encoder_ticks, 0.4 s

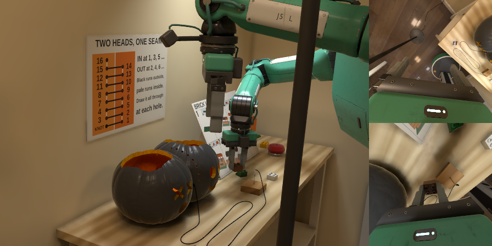R joints 69 55 -95 127 -113 80 -32, 420 -216 855, 1 1 -100, -96 -29 -1, 30. L joints 119 63 -106 97 104 -99 33, 567 419 1163, 0 0 -100, 0 -100 0, 110. Torso joints 662. Base. Camera 636 1219 1345, -2 -97 -24, -100 1 5
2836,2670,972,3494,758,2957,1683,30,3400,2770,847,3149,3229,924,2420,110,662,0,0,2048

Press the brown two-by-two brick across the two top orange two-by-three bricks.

2856,2850,1004,3528,817,2941,1610,0,3399,2770,847,3149,3229,925,2420,110,663,0,0,2048
